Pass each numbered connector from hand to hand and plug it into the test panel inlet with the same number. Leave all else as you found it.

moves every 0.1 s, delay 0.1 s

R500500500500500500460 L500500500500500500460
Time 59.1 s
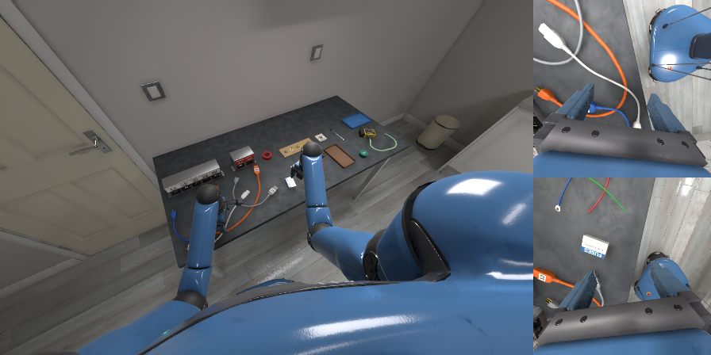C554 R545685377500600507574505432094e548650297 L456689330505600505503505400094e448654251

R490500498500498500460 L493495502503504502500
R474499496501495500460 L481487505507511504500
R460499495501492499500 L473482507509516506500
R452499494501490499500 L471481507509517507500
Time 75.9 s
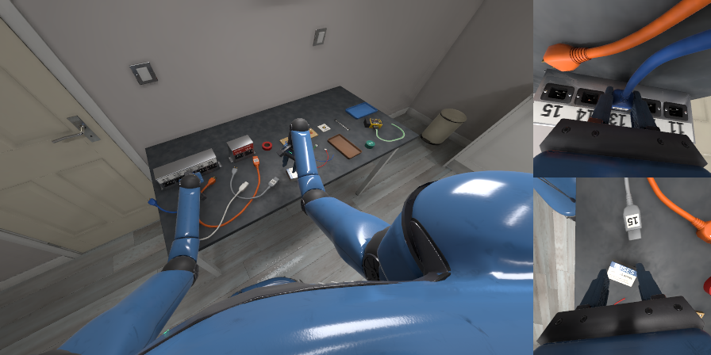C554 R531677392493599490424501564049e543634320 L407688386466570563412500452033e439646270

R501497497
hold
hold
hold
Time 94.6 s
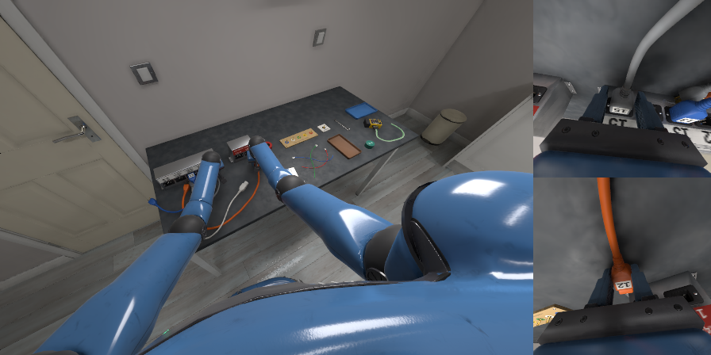C554 R488696418494594533402500482033e521623327 L431690401476586545412500452048e446628295

R523490475500513500500 L511475488500509499500
R529495468500515500500 L515481488500515498506
R530499467500516500500 L517487488500517498500
R527502470500515500500 L519491489501517499500
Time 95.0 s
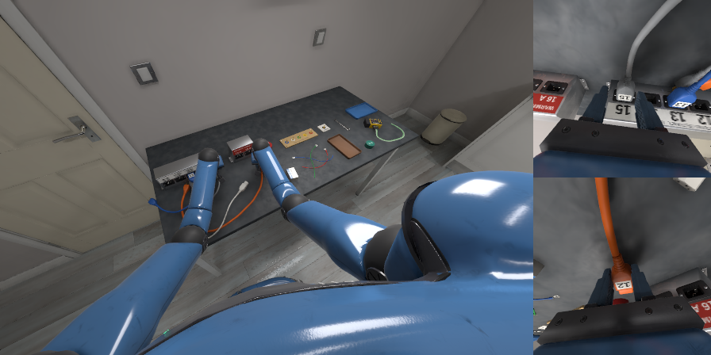C554 R497692408500594534400500500033e527636314 L436680396483586548407502464048e446634288

R521508478500512500500 L520494490502517499500
R514512486499509500515 L521496489502517498500
R507508494500505500500 L522498489503517498500
R502503498500502499500 L522499489503518498500
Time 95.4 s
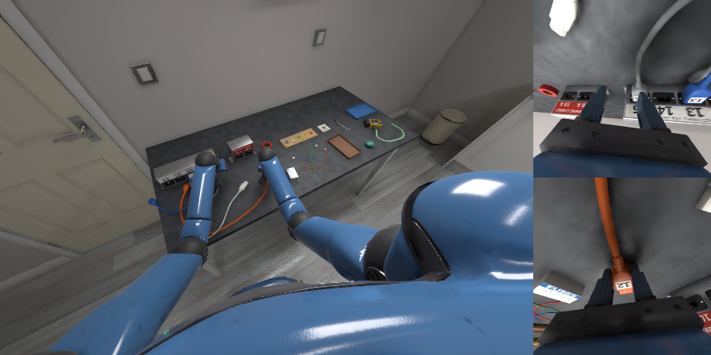C554 R506695398506594534402500518033e531644304 L444677391498585552401504489054e446640282

L522499490504517499500
L522499490505517499500
L523500489505517499500
R500497500499500501500 L522500489505516499500
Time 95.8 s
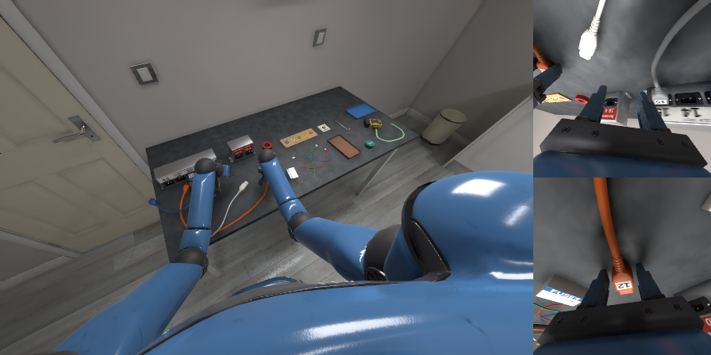C554 R506696398507594534402500520048e532644304 L454676387514582556401506516054e446644275

R500487500495500501500 L522500489506516499500
R500477501491500502500 L522501489507516499500
R501476508487500503500 L522502490507516499500
R503481515484500503500 L520505490507516499500
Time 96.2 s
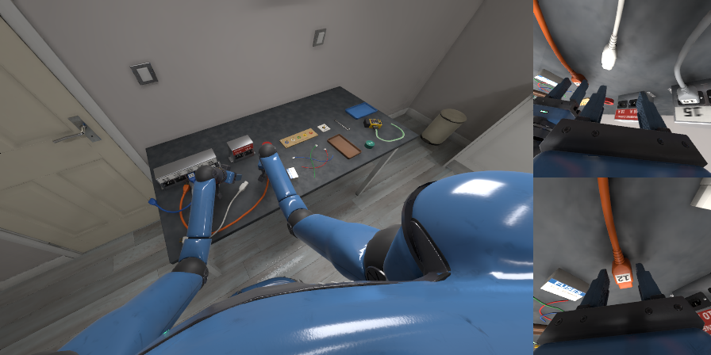C554 R506690398505596527402500520048e531642308 L464677382529576558409504540054e446647269

R504487520484500503500 L515510492507513499500
R504494521485500503500 L510515495505509499500
R503496515490500502500 L506512497503506499500
R502497506496500501500
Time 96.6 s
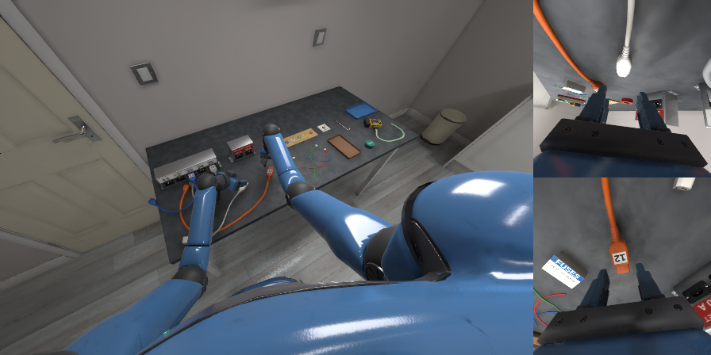C554 R508685406501600504402500520048e529626327 L471681378541570558418500558054e446649265

hold
hold
hold
hold
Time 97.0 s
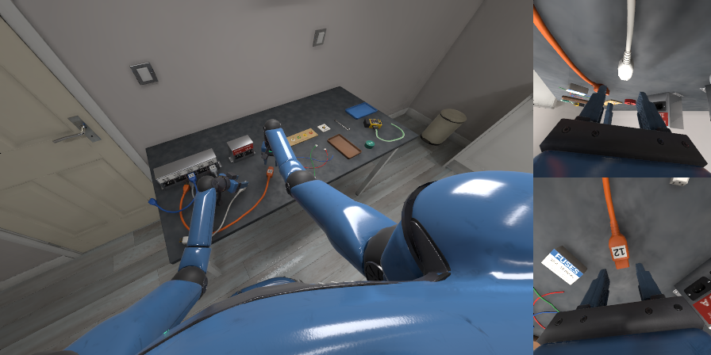C554 R508684408500600500402500520048e529621331 L472682378543569558420500560054e446650265

hold
R499500500 L501501501
hold
hold
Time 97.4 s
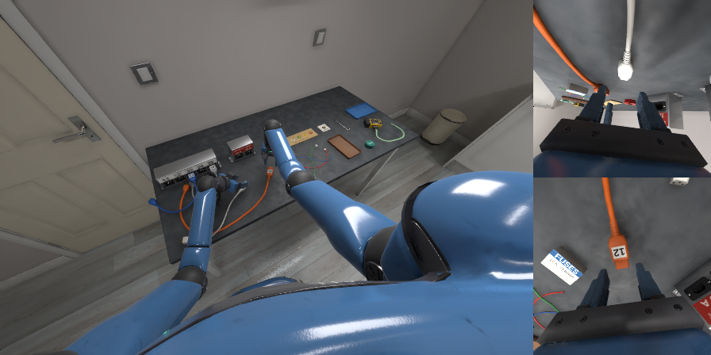C554 R508684407500600500402500520048e529621330 L472682378543569558420500559054e446650264

R500502500 L500501499500499500494
R500511500 L499510500500496500500
R501520501500500500497 L499520501500492500490
R501521501 L500522501500493500500
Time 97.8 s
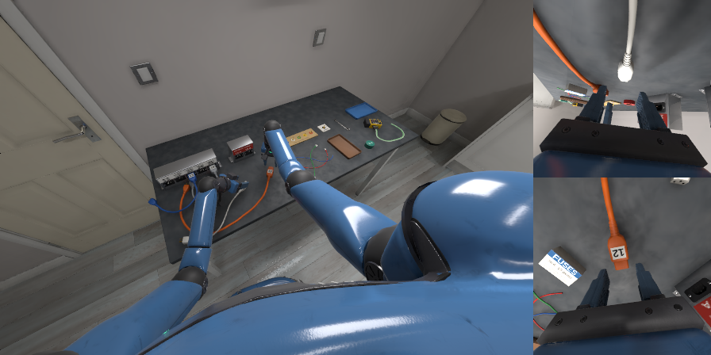C554 R508687408500600500402500520048e529621331 L472684378541569559418500557053e446650264

R501518501 L501518501501496500500
R500515501 L501515500500498500500
R500511501 L500512499
R500505501 L500505500
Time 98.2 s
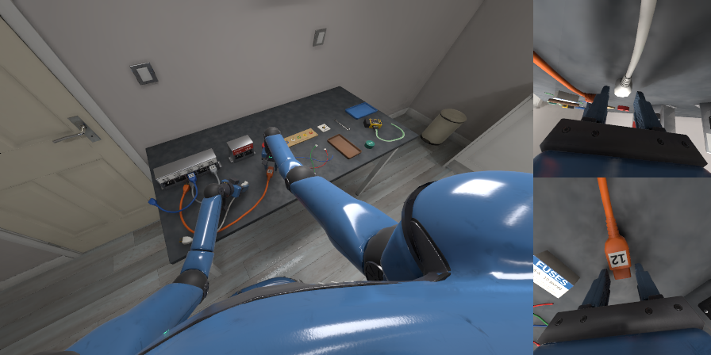C554 R508695408500600500402500520045e529618333 L472693379537569562414500551044e447650262

hold
R500500500
R500500499500500500460 L500500500500500501460
R500500499500500500460 L500500500500500500460
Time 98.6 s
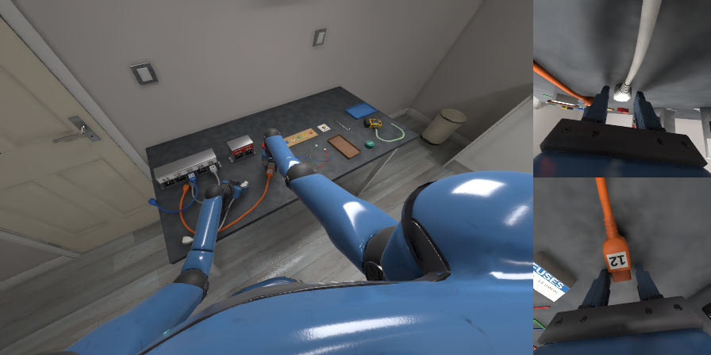C554 R508697408500600500402500520045e529616334 L472694379537570562414500551044e447650262

R500500500500500500460 L500500500500500500460
hold
R500499500500500500466 L500499499500500500460
L500499499500500500473
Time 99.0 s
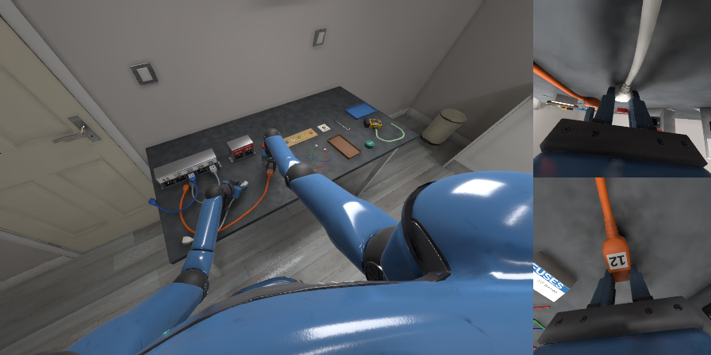C554 R508697408500600500402500520028e529616334 L472694379537570562414500551026e447650263

hold
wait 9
R500498499
hold
L500499499
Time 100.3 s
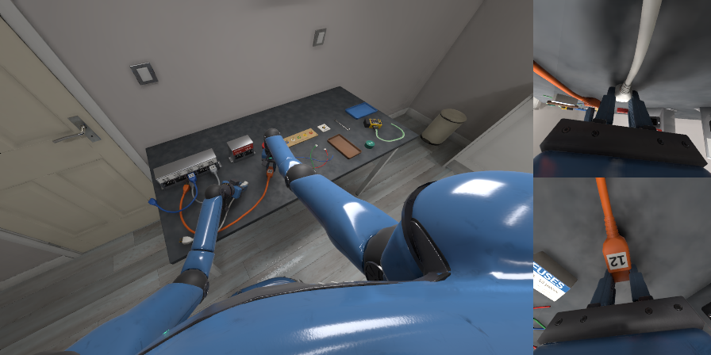C554 R508696408500600500402500520028e529617333 L472694379537570562414500551026e447650262

hold
hold
L502488499502501499500
R499498499 L504476497504502497500
R491490498501503501500 L505468496506502496500
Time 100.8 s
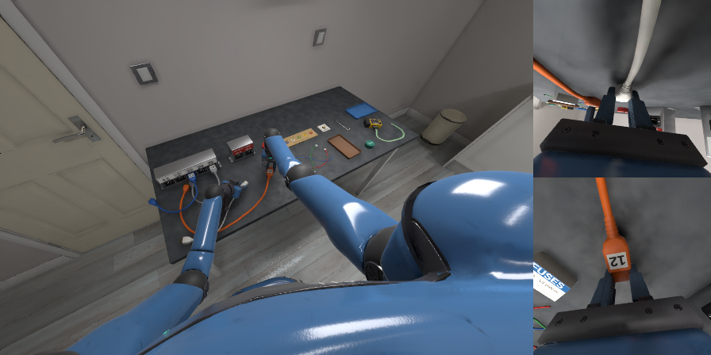C554 R508696408500600500402500520028e529617333 L472692378537569562414500551026e447651262

R481482497502507502500 L506465496506503496500
R471481497503511503500 L505467496506503497500
R463485496503513505500 L504472497505502497500
R459489495504515506500 L503484499
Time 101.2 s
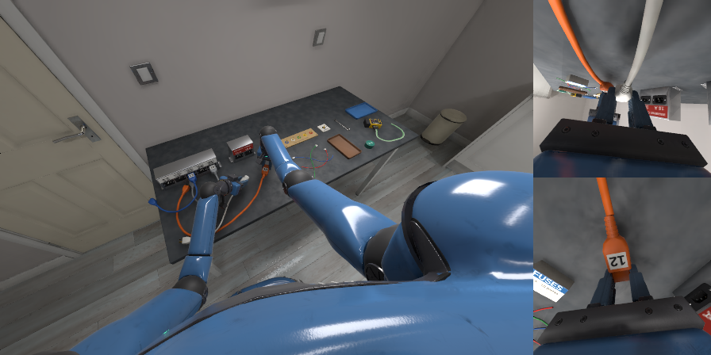C554 R500691407497600503405497529028e526621330 L474678377543561566416500555026e447652258

R458492495504515506500
R458494495503515506500
R458494496502515507500 L500502500
R460494496502515507500 L497513501498499501500
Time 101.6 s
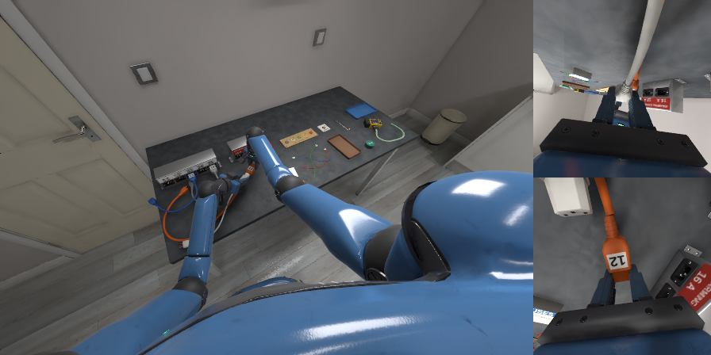C554 R482687405491599510414487549028e520622326 L475674376545559567417500555026e447652258

R464494496502513506500 L495527503496498503500
R479497497502508504500 L494534504494497504500
R493499499 L495535503494497504500
L496530502495498504500
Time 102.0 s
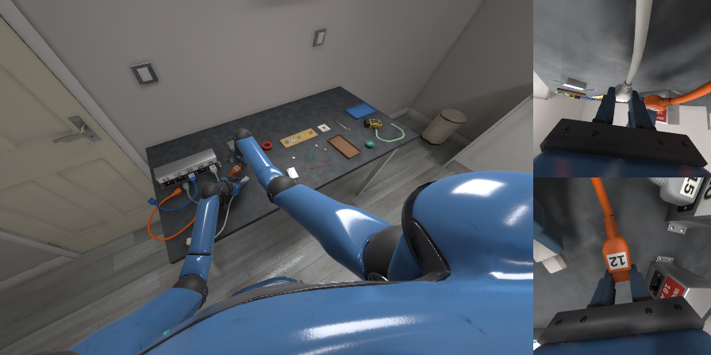C554 R468685404485598516425479563028e515621324 L474684378541564565415500553026e447651260

L497521501496498503518
L498510500
L499503499
hold
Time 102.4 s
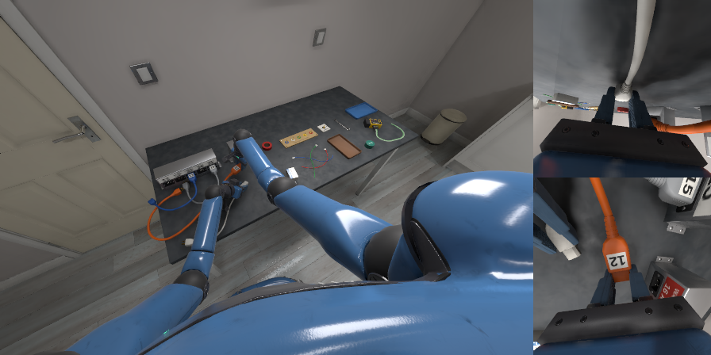C554 R468685404485598516425478563028e514622324 L472694379537569562414500551034e447651262

L499497499500500500510
R500499500499501500500 L497485496
L495472492
L493461490500499501500
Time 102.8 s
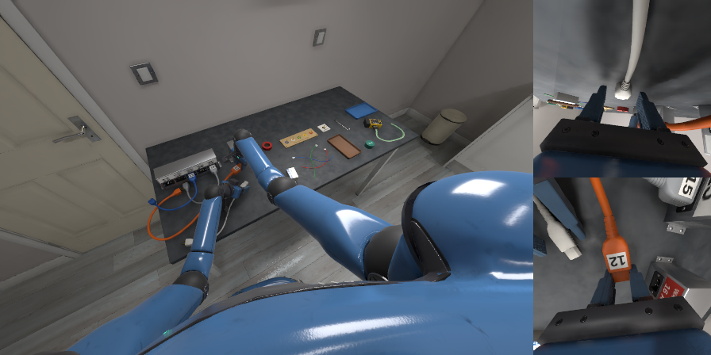C554 R468685404485598516425479563028e514621324 L471692378537569562414500551054e447651261

R500497499 L491456489501498501500
R498489498500500500500 L485455489503496502500
R494480496500497500500 L479457491505495503500
R484475491500492498500 L471461494505494503500
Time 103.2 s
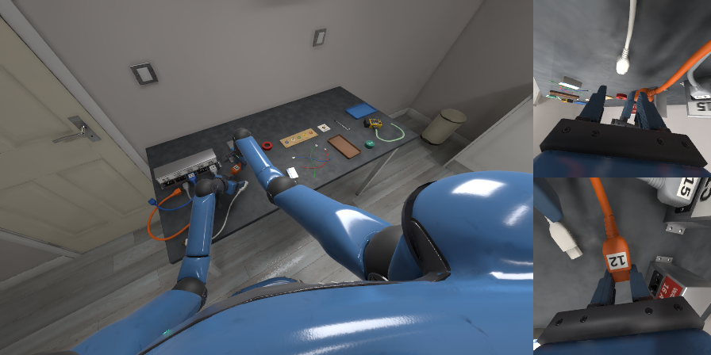C554 R467683404485598515425479563028e514621324 L467673373533568565412497548054e446652257

R474474486500488497500 L465465496505494503500
R466475483500486496500 L460469499505494503500
R465477481499485496500 L458476501505494502500
R468481482499486497500 L466491505504495502500
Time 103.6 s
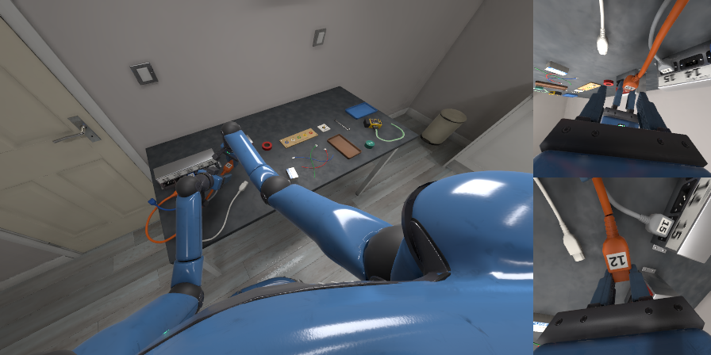C554 R457672398487598514415482549028e508618323 L452658371524564573409489539054e444653256

R475485486499489499500 L477505507503497502500
R487491493499494500500 L489506506
R497497498 L497502502
hold
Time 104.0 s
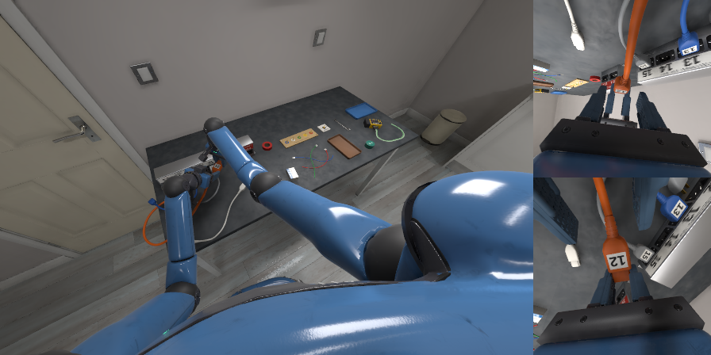C554 R447666393489599511407486534028e502613323 L441657374519561577407486534054e442653256

hold
L502510507499499500500
L504520515499499500495
L505520519
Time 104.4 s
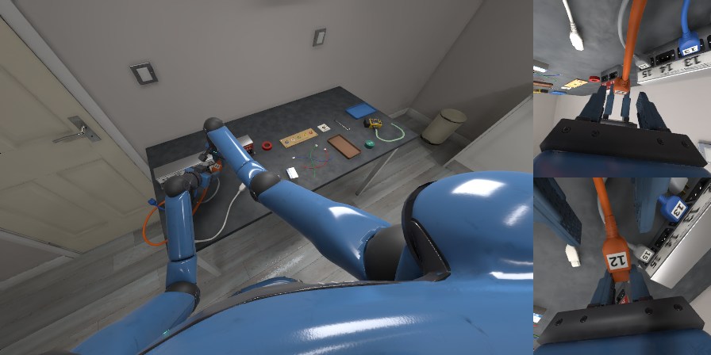C554 R446666393489599511407486534028e501613323 L441659375518562576407486534054e442652257

R500499500 L504515518
L504509516
L504505512
L503502506
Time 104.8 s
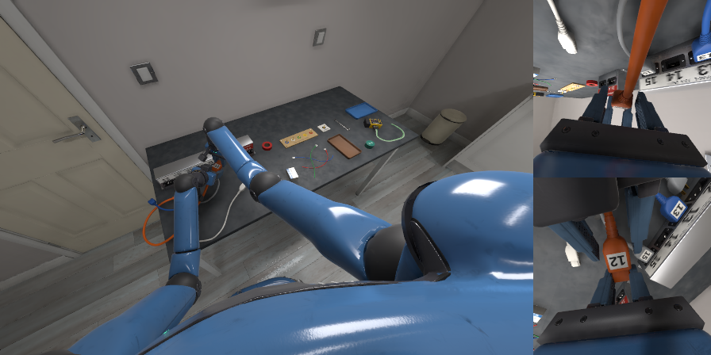C554 R446666392489599511407486534028e501613322 L443666383518562576407486533049e442651261

hold
hold
L499499500499500500460
L500499500499500500460
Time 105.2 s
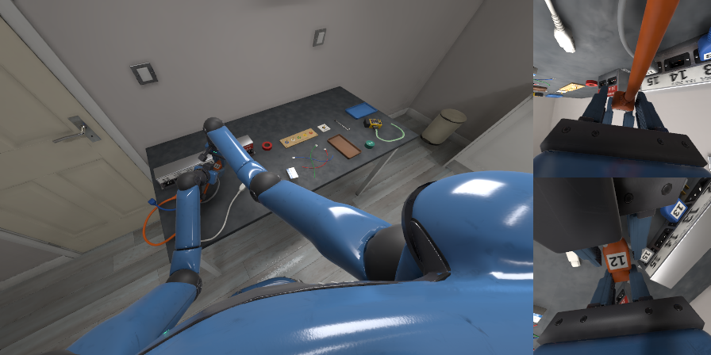C554 R446666392489599511407486534028e501613323 L444667385518562576407486533049e442650263

L500499500500500501460
hold
hold
L501499499500500499465
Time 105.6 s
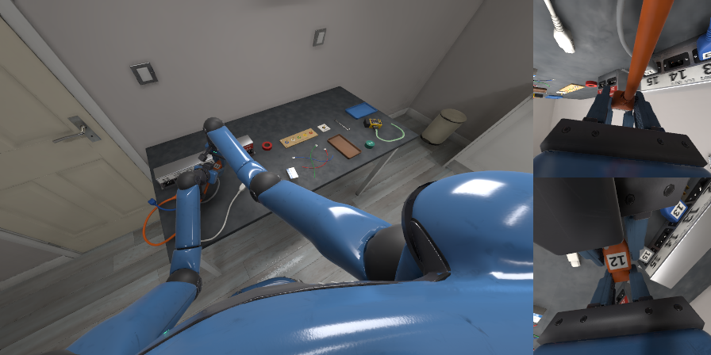C554 R447666392489599510407486534028e501613323 L444667385517563576407485533035e442650263

hold
hold
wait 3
R499500500500500500521
hold
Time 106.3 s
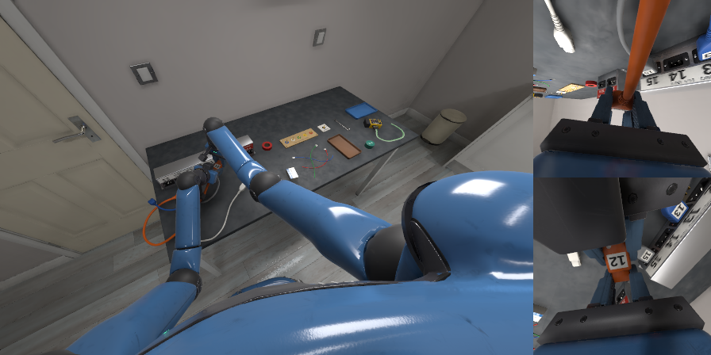C554 R447666392489599510407486534028e501613323 L444667385517563576407486533033e442650263

hold
hold
hold
hold
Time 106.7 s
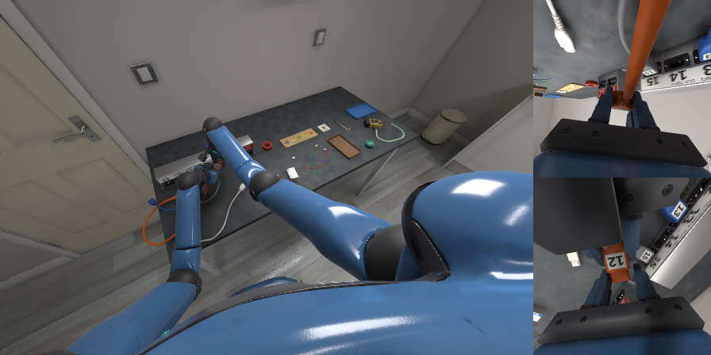C554 R446666392489599510407486534047e501613323 L444667385518563576407486533033e442650263

hold
L499500500
R504495504501499500500 L492502497499497500500
R510488512501498500500 L479505493497490499500
R517486513503494500500 L470508489496485498500
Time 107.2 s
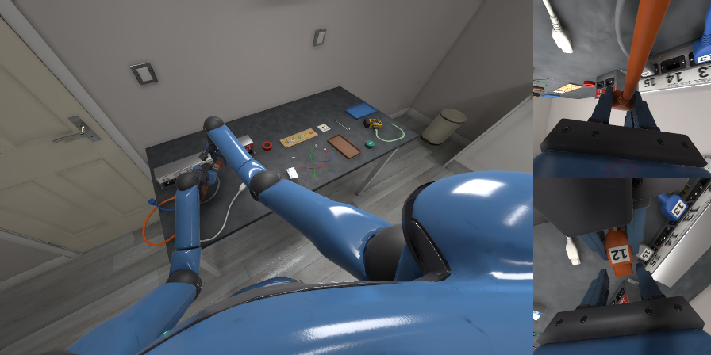C554 R448665394489599511406486533049e502613323 L441667384515563576405487530033e442650263

R526488506505489500500 L464510487496482497500
R529493495506486499500 L465509487497482497500
R529496489507485499500 L465508487497482498500
R527499486507485498500 L465509486498481498500
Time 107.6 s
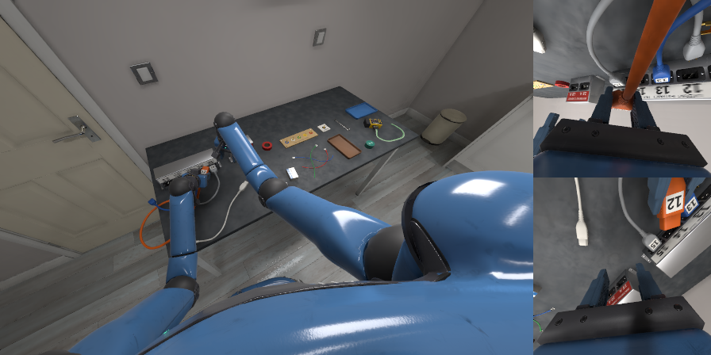C554 R458660395487598517402484515049e508620321 L426672379499567574400493504033e441652259

R526501485507485498500 L464509487499481497500
R527501485507485498500 L465510487499482497500
R527501485507486497500 L465512488499482498500
R526501484507486497500 L468516490500481498500
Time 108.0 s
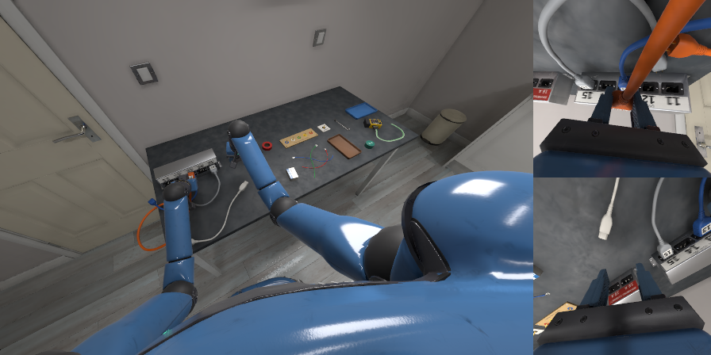C554 R470660388485596524401487491049e517634313 L411676373481568571403497477033e440653256

R526501484507486497500 L470520494501481498500
R526500485507486496500 L477522498501485499500
R526500486507486496500 L487523503500492500500
R519500489505489497500 L495518504500497500500
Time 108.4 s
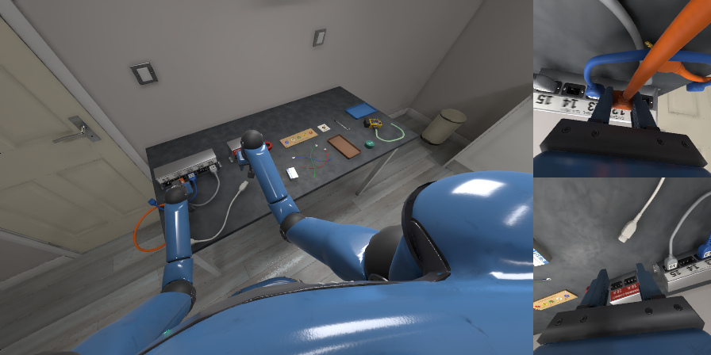C554 R481660382483593532405494469049e524643303 L399685372466568565411500454033e439653256

R509500495 L499508502
hold
hold
hold
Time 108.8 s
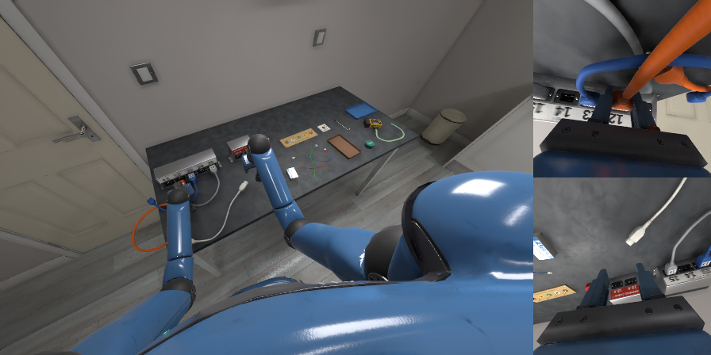C554 R485660380483593533408497462049e528646299 L398689372465568564412500452033e438652257

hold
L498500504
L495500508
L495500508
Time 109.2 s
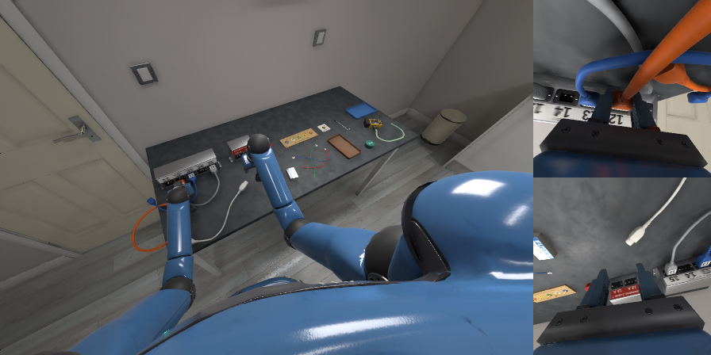C554 R485660380483593533408497462049e528646299 L398689374465568565412500453033e438652258

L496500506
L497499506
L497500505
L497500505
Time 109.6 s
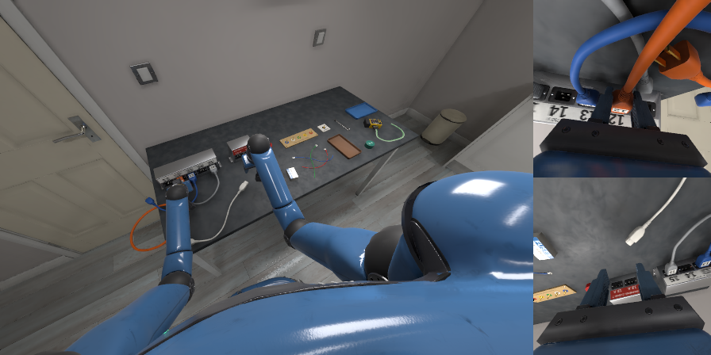C554 R485660380483593533408497462049e528646299 L396689377466569564412500453033e437651261

L497500506
L496499506
hold
hold
